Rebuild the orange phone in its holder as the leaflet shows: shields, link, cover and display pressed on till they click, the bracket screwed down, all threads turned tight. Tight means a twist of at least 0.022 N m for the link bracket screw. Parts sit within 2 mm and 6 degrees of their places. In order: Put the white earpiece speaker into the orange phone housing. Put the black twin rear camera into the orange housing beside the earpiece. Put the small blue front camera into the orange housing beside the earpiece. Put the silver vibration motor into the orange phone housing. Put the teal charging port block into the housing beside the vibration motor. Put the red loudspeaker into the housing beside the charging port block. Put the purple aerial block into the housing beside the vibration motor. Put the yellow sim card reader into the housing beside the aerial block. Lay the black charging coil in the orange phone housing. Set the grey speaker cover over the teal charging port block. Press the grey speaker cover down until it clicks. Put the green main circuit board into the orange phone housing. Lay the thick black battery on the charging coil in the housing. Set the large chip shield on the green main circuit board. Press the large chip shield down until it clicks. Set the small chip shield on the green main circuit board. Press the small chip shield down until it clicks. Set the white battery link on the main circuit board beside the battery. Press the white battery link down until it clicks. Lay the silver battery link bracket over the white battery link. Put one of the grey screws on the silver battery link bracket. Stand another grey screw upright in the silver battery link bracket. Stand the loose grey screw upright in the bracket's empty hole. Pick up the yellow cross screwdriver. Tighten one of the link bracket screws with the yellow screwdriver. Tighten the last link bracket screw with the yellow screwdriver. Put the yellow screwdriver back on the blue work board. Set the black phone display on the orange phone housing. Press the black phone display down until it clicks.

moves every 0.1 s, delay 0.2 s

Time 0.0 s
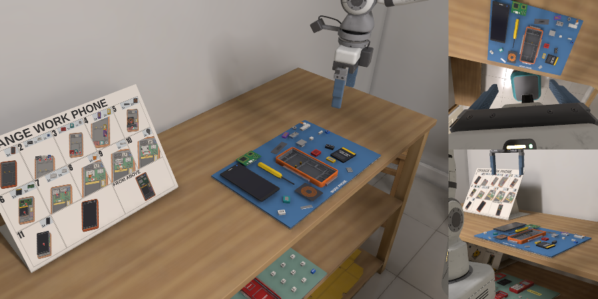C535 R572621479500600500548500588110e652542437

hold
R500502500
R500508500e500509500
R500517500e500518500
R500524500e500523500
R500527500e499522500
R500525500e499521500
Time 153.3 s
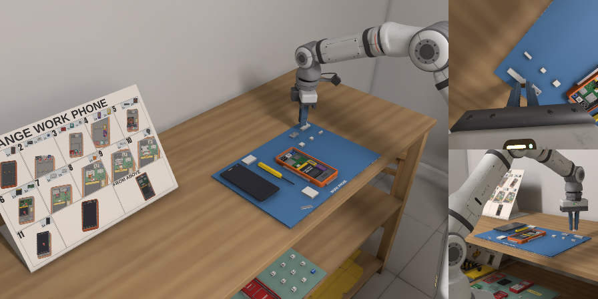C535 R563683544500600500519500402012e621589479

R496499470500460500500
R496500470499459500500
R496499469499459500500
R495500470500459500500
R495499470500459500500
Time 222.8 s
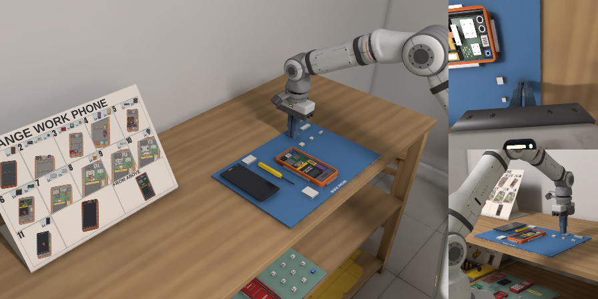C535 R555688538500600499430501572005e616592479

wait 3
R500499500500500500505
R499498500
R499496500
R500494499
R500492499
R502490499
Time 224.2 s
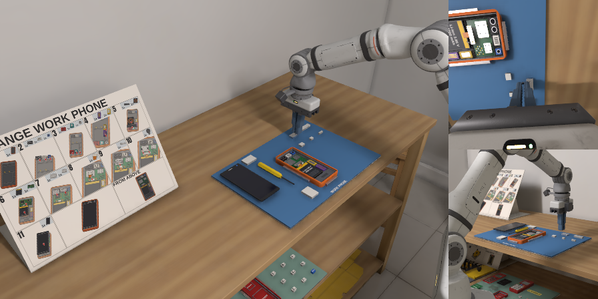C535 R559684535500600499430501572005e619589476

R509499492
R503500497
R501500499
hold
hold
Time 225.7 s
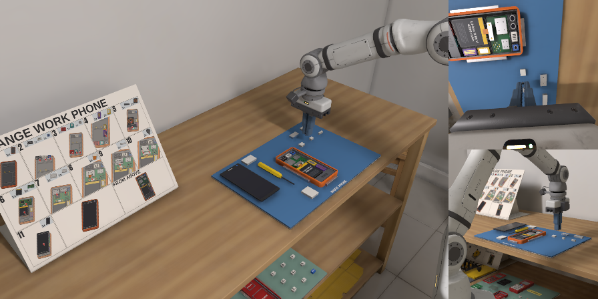C535 R565681530500600499430501572005e624583471

R510499485
R508500488
R505500493
hold
hold
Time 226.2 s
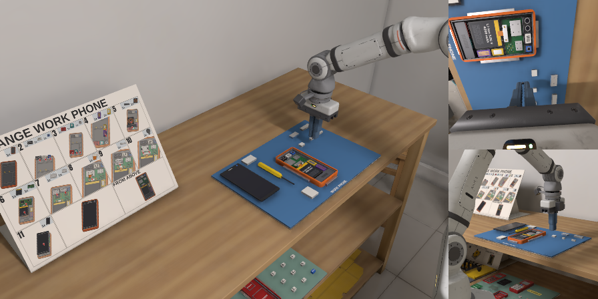C535 R569681523500600499430501572005e628578467

R500499500
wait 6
R498500497
R495500493501500501500
R489500484501500502500
R483499474502500503500
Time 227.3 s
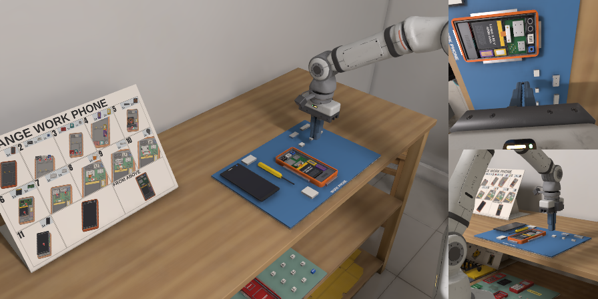C535 R569680523500600499430501572005e628578466

R476499466502500503500
R473499462502500503500
R473500463502500504500
R476502466502500504500
R482504475501500503500
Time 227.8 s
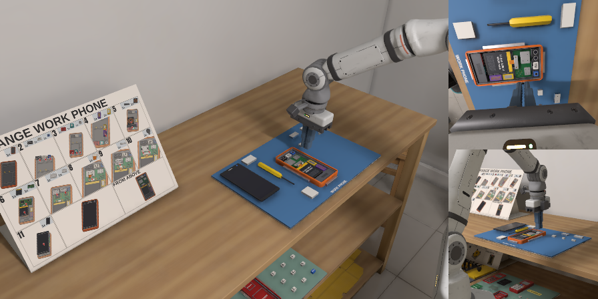C535 R558680507495600504431494572005e626576457

R489505485501500502500
R496505493
R499504498
hold
R500501500
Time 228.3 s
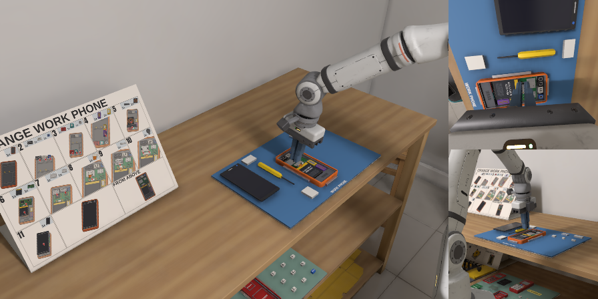C535 R551682497491599506431490572005e625575454

hold
hold
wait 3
R502500503
R506500506
R513500512
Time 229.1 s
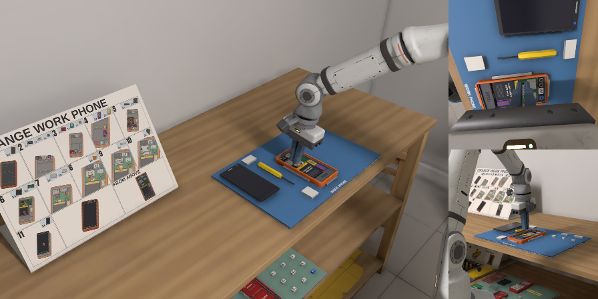C535 R551683497491599506431490572005e624576454

R518501517
R517503516
R512506511
R506506506
R503505503
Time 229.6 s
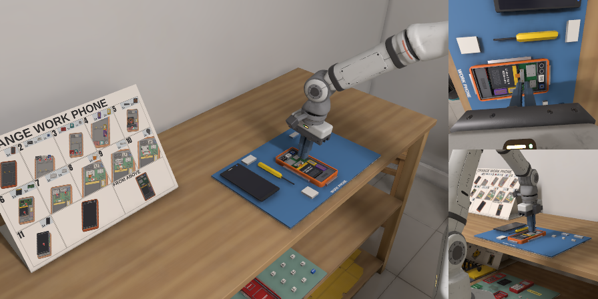C535 R558684504491599506431490572005e627575456

R501503500
R500503499
R500503500
R500502500
R499501499
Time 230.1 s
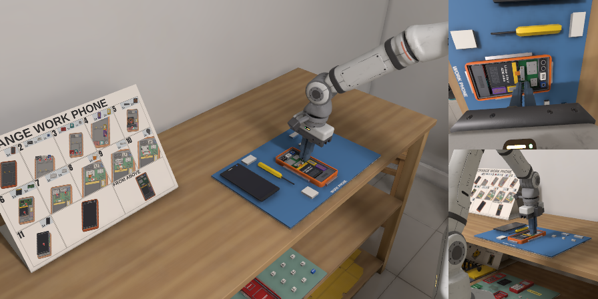C535 R559687505491599506431490572005e627575457

hold
hold
R500500499
hold
R499500499
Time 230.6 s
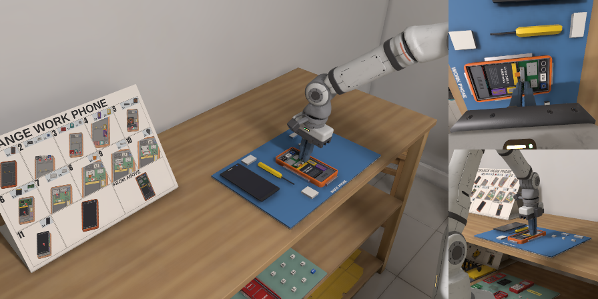C535 R559687505491599506431490572005e627576457

hold
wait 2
R501499501
R501498501
R501497501
R499496500
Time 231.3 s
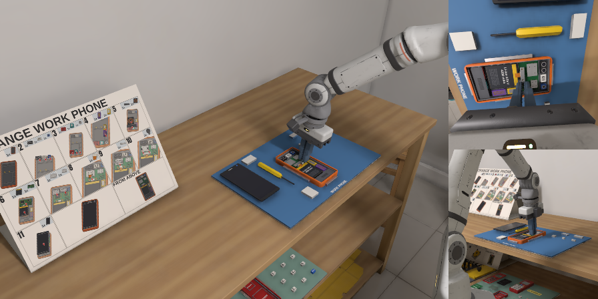C535 R559687505491599506431490572005e627576457

R493497496
R487498493
R486500492
R489500493
R493500495
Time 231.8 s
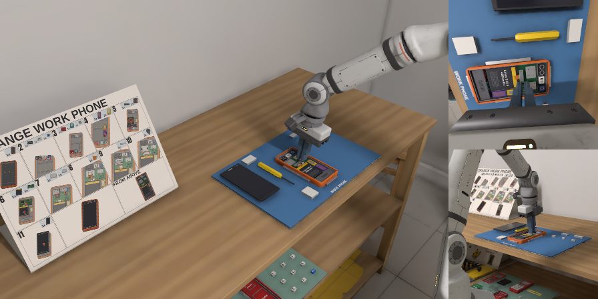C535 R556686503491599506431490572005e626576457

R495500497
R497501499
R499502500
R500503500
hold
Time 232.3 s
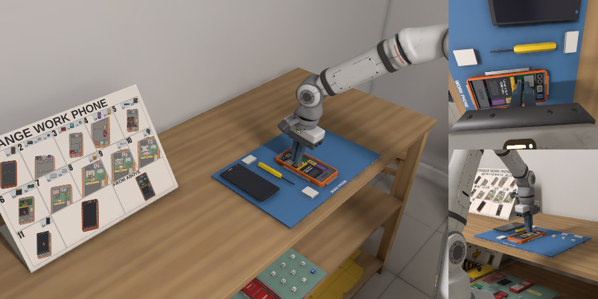C535 R552686501491599506431490572005e623577457

R501501499
hold
hold
R501500499
hold
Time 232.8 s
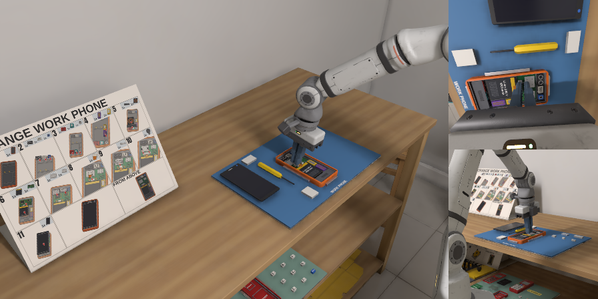C535 R552687501491599506431490572005e623577457

hold
hold
R500499500
R499498501
R499497501
R500495500
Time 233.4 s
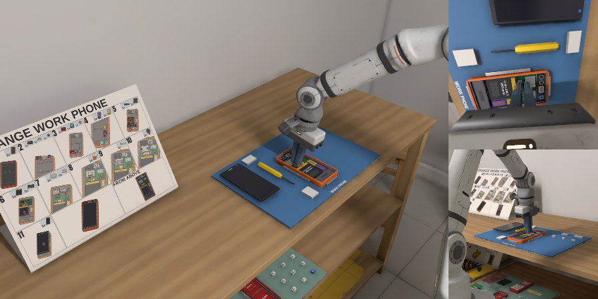C535 R553687500491599506431490572005e623577456

R499493496
R498492493
R497494493
R498496495
R499498496
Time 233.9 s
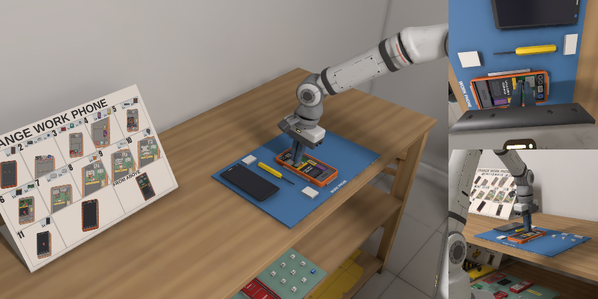C535 R552684499491599506431490572005e624576455

R499499497
hold
hold
hold
hold
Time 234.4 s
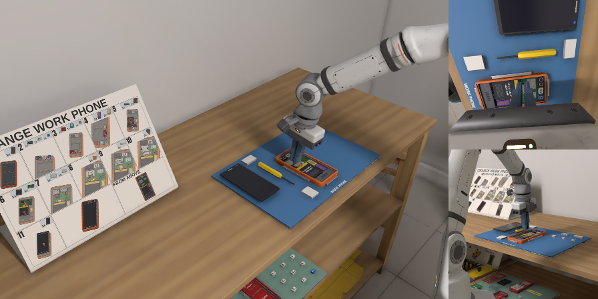C535 R551683497491599506431490572005e624576454

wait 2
R502502501
R504504503501500501500
R504505504
R504504503501500501500
R503504502501500501500
R502502502
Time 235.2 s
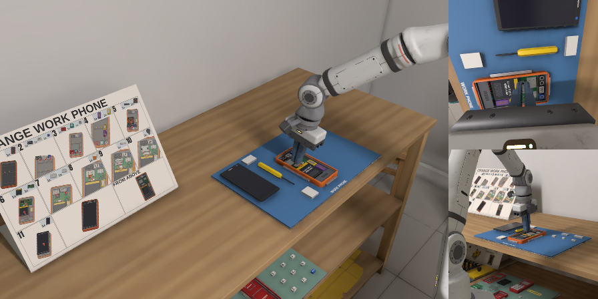C535 R552685499490599507431489571005e625576455

R502501502
R501501501501500500500
R501501500
hold
hold
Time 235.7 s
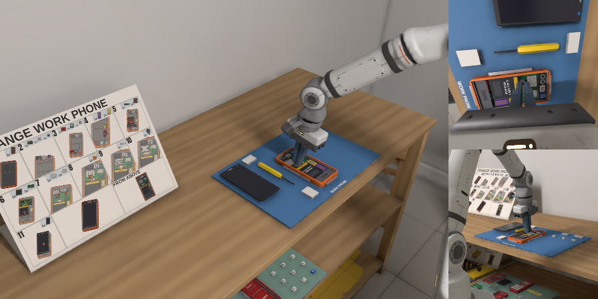C535 R553686499490599508431487571005e625575455

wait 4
R500500500
R499501500
hold
R500501500
R501501500
R501502500
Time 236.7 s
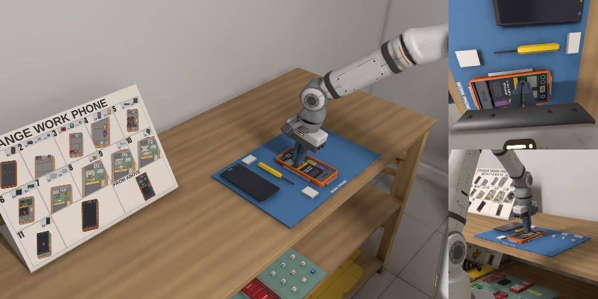C535 R553686499490599508431487571005e625576455

hold
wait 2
R500500500
R500501500
hold
hold
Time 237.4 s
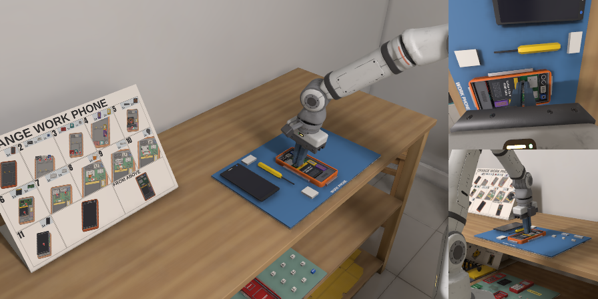C535 R553687499490599508431487571005e625576455

hold
R500500500
R500501500
hold
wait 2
R500500500
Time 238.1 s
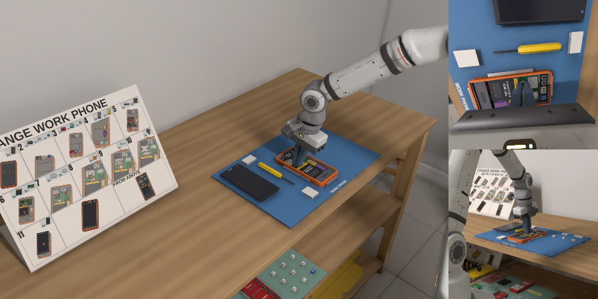C535 R553688499490599508431487571005e624576455

R500501500
hold
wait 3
R500500500500500500510
R500500500500500500506
hold
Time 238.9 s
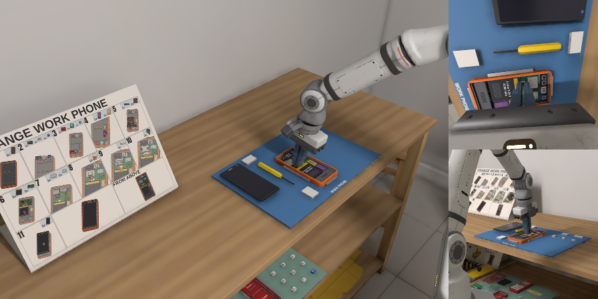C535 R553688499490599508431487571005e624576455

hold
hold
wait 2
R500499500
R500497500
R500495500
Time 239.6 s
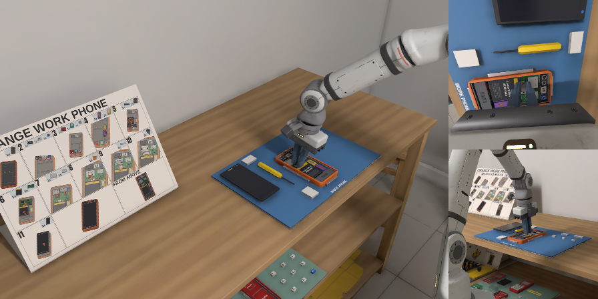C535 R553688499490599508431487571011e624576455

R500495500
R500496500
hold
hold
hold
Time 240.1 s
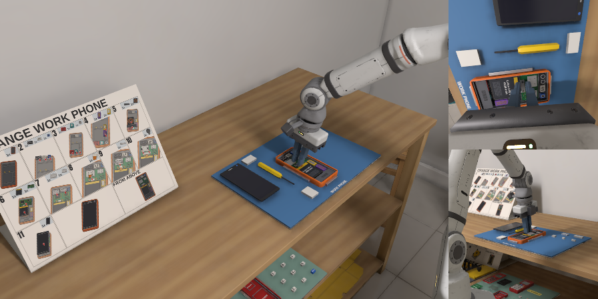C535 R553686499490599508431487571011e625575455

hold
R500498500500499500500
R501497500499494500500
R502497501499487499500
R504499501499474498500
R505500500499461497500
R506499500499452496500
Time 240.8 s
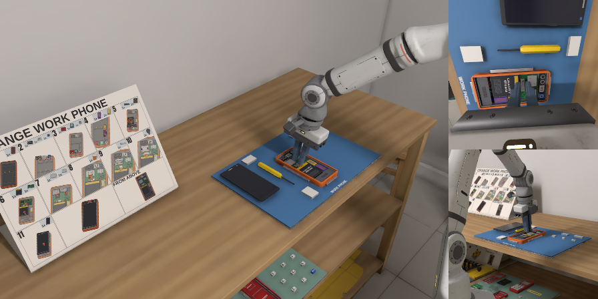C535 R554685499490599506422488561011e626575455

R507499501500449495500
R508500501501448495500
R507501500501448496500
R506501500501453496500
R505501501502460497500
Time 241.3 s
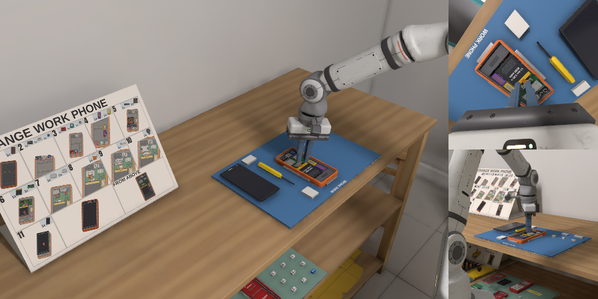C535 R557685500496600498403496476011e625576457

R504501500502473498500
R503500500501486499500
R501500500500495500500
hold
hold
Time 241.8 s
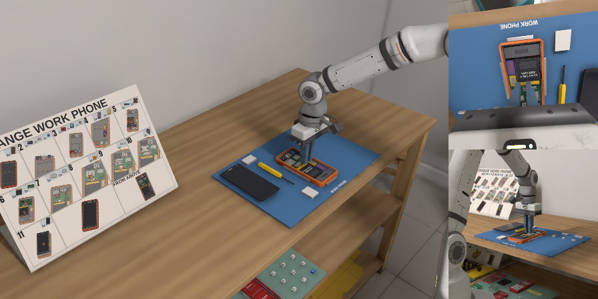C535 R559685500501600500428500431011e625576457

hold
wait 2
R500502500
R500504500
R500505499
R500504499
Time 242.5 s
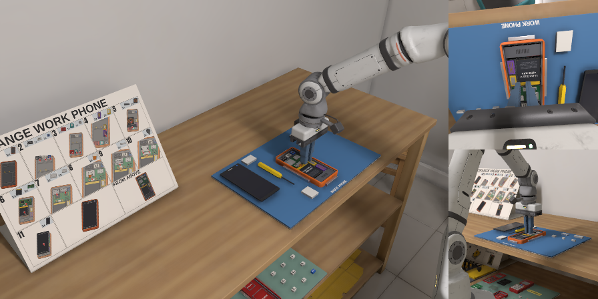C535 R559686500500600499428500430011e624577457

R500503500
R500502500
R500502500
hold
hold
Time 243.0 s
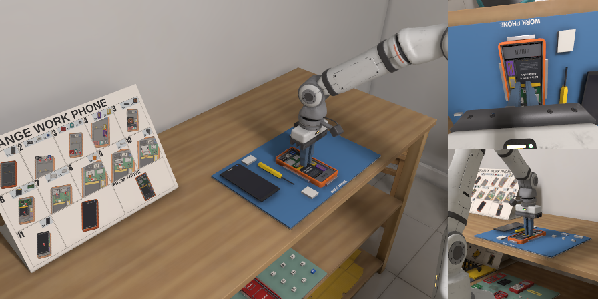C535 R559688500500600499428500431011e624577458

R500500500
hold
hold
R500500500500500500497
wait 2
R500500500500500500497
hold
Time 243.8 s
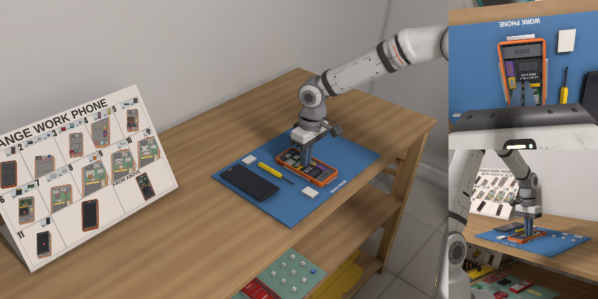C535 R559688500500600499428500431005e623577458

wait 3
R500500500
hold
R501500501
hold
R502499501
R502499501
R502500502
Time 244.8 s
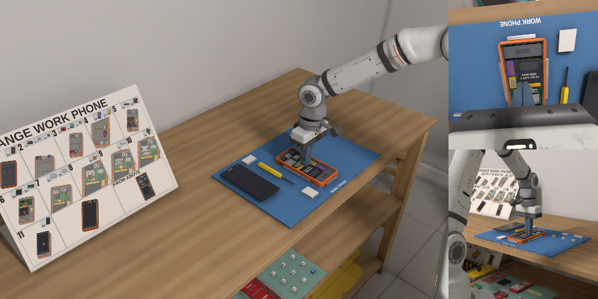C535 R559688500500600499428500430001e624577458

R502500502
hold
R501499501
hold
hold
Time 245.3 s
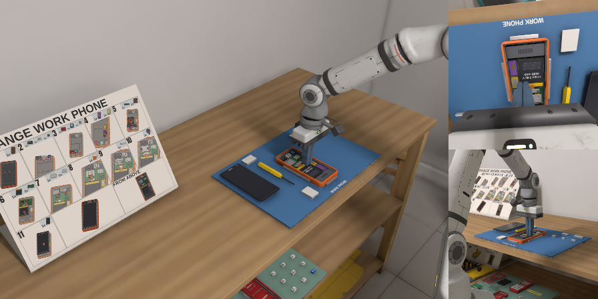C535 R560688501500600499428500431001e624577458

hold
R501500501
hold
R501499501
R501497500
R501496500
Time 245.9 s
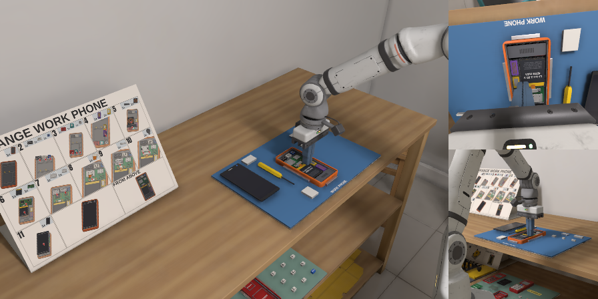C535 R561688501500600499428500431001e624577458

R501496500
R501496500
R501496499
hold
hold
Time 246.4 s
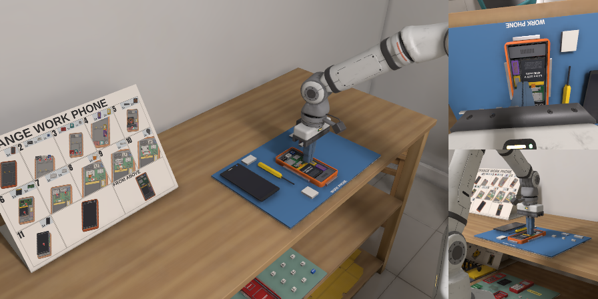C535 R561686501500600499428500431001e625576458

R500500500
hold
R500499500
R500498500
R500496500
R500495500
R500494501500501500500
R500496503500506500500
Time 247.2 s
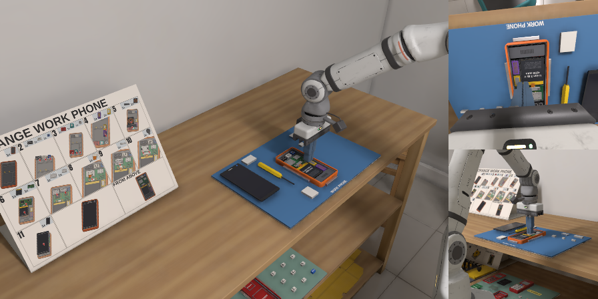C535 R561684501500600499428500431001e626576457

R500498507500512500500
R500499512500520500500
R500500516500527500500
R500500517500531500500
R499500518500532500500
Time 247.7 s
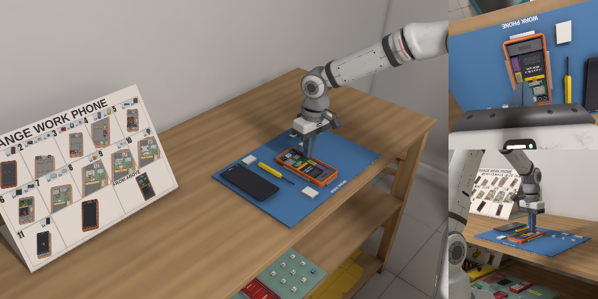C535 R561683504500600499417500444001e626576458

R500500518500532500500
R499500518500532500500
R499500518501532500500
R500500518501532499500
R500500518500532500500
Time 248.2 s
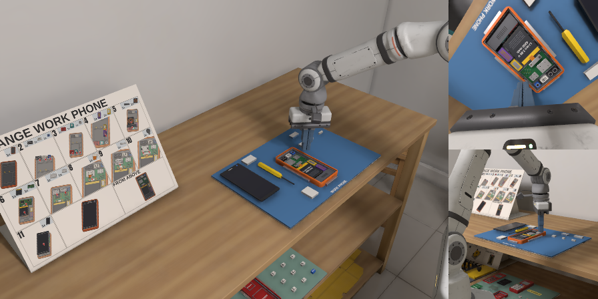C535 R561683514500600499400500506001e624579464

R499500518500532500500
R499500518500531500500
R500502515500527500500
R500504510500520500500
R500506507500512500500
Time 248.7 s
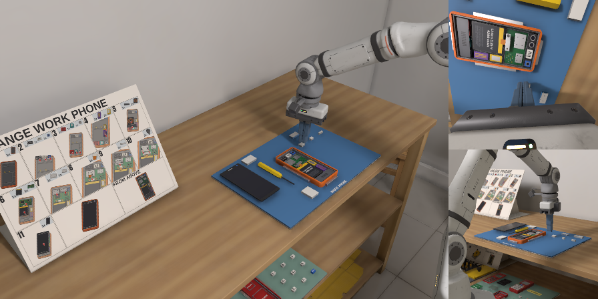C535 R560683524500600499420501560001e622583470

R500506503500505500500
R500504501
R500502499
R500501500
hold
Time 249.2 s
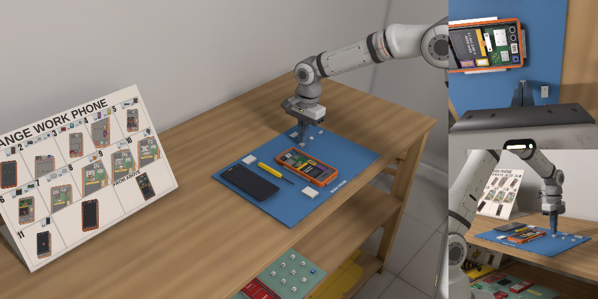C535 R561686527500600499430501572001e621584471

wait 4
R501501500500501500500
R501502500
R501503500
R500502500
R499501500
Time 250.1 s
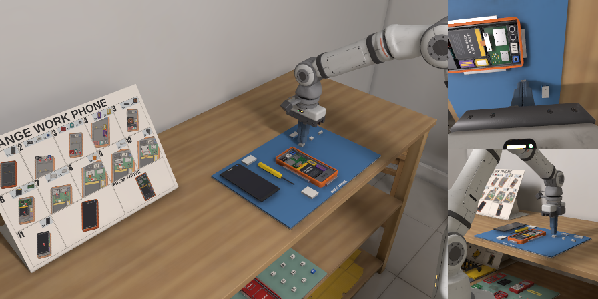C535 R561687527500600499431501572001e621584472

R499500499
R499501498
R498501498
hold
R499501499
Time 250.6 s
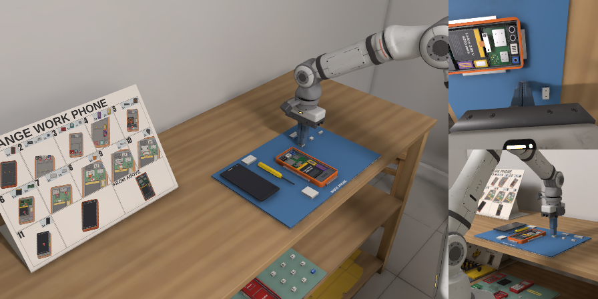C535 R561687526500600499431501572001e621585472

R499501498
R498502498
R498502498
R499503498
hold
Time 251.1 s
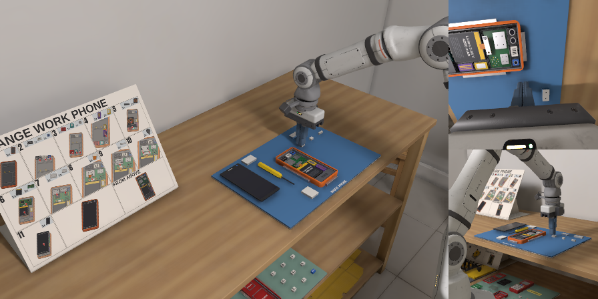C535 R560688525500600499431501572001e620585471

R499504499
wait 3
R500503499
R501503500
R502503501
R503503502
R503503503
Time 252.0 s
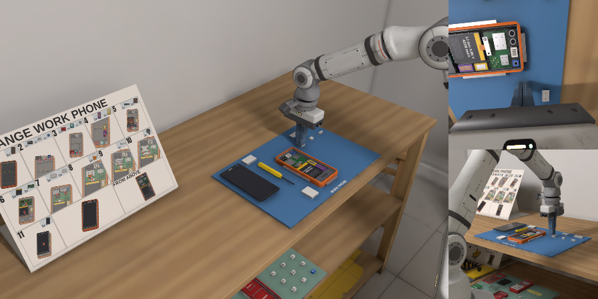C535 R559688525500600500431500572001e620585471

hold
R502503501
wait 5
R501502501
R500500500
R500499500502500498500
R500499500505500495500
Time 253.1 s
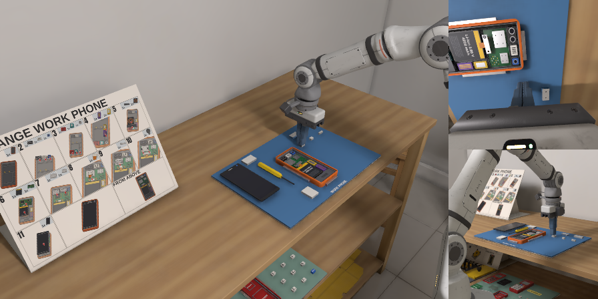C535 R560688526500600499431501572001e621585472

R500499499508500492500
R499501499510500490500
R499501499511500488500
R500501500511500488500
R500501500509499491500
